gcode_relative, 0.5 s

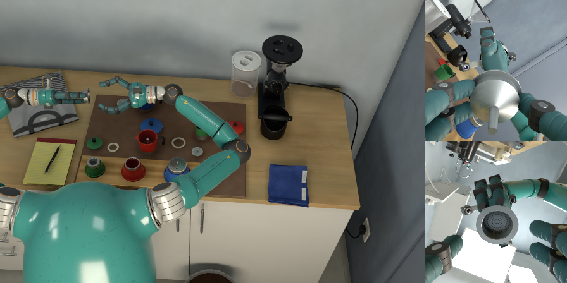R 483 -30 277, 1 100 -1, -91 0 -41, 62, tips 0 -40 146, 12 39 147, -12 39 147. L 481 37 277, -1 -100 1, -61 1 79, 37, tips 0 27 145, 12 -27 147, -12 -27 146. Base. Camera -746 -262 1551, 62 -8 -78, -7 -100 4

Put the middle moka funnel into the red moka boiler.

T1 G91 G1 X-1.7 Y32.5 Z1.0 A-0.3 B-0.3 C0.5 S50.1
T1 M100 (thumb) 0.0 7.7 0.1
T1 M100 (index) 0.0 -7.9 0.1
T1 M100 (middle) 0.0 -7.9 0.1
T2 G91 G1 X0.0 Y0.0 Z0.0 A0.0 B0.0 C0.0 S22.1
